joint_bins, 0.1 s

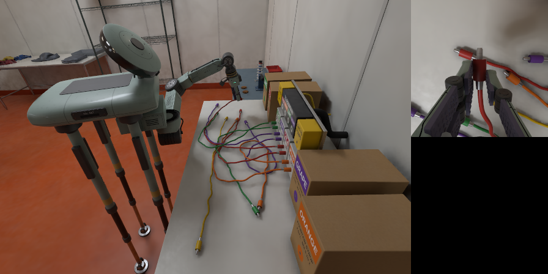R joints -86 104 65 95 -104 -100 -14, 666 280 125, 24 -1 -97, -2 -100 0, 16. Torso joints 542. Base. Camera 302 -917 682, 9 82 -56, 98 -16 -8

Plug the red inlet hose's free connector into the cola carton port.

137 127 133 124 130 133 137 0 129 128 128 128
